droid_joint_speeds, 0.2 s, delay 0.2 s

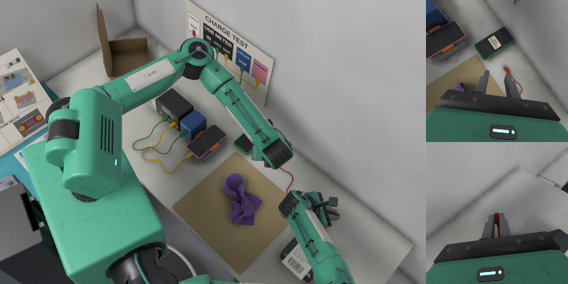R joints 87 35 -119 102 26 -72 -66, 691 -221 80, 72 -26 -64, -34 -94 -1, 12. L joints 90 11 -108 91 70 -98 -38, 605 61 128, 25 47 -85, 87 -49 -1, 36. Torso joints 688. Base. Camera 75 -455 1301, 28 46 -84, 87 -50 2

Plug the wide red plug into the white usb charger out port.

[0.10, 0.22, -0.09, 0.34, -0.24, 0.30, -0.24, 1.00, -0.29, -0.22, -0.01, -0.78, -0.05, 0.16, -0.05, 0.67, 0.000, 0.000, 0.000, 0.00]
